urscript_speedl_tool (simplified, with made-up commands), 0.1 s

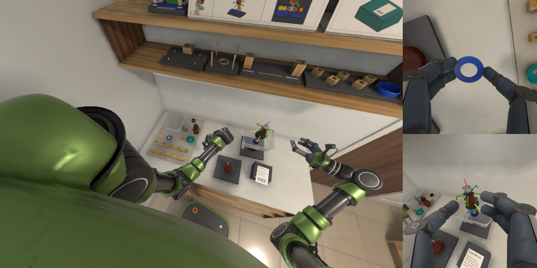R 466 565 323, -19 34 92, 98 12 16, 32, tips 0 -25 145, 12 24 147, -12 24 147. L 53 837 412, -9 99 -11, -77 0 64, 38, tips 0 28 145, 12 -27 147, -12 -27 147. Base. Camera 975, 0 83 55, 100 0 0

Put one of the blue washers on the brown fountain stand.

right: speedl(in_tool([0.000, 0.000, 0.000, 0.00, 0.00, 0.00]), a=5)
right: rq_move(189)
right: set_thumb([0.000, 0.000, 0.000])
right: set_index([0.000, 0.000, 0.000])
right: set_middle([0.000, 0.000, 0.000])
left: speedl(in_tool([-0.044, -0.232, -0.025, 0.02, -0.14, 0.30]), a=5)
left: rq_move(208)
left: set_thumb([0.000, 0.000, 0.000])
left: set_index([0.000, 0.000, 0.000])
left: set_middle([0.000, 0.000, 0.000])
set_base([0.000, 0.000, 0.00])
